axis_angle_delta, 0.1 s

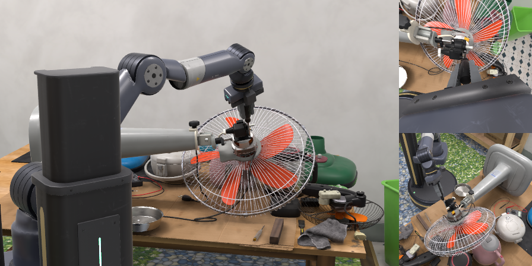R 208 -711 357, 38 -47 -80, -24 -88 40, 21. Camera -1120 415 683, 79 -57 -22, -58 -82 1

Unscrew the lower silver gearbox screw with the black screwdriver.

position: 0.6 -0.4 -1.5; rotation: 0.17 0.47 0.87 1.7; gripper: 0.0
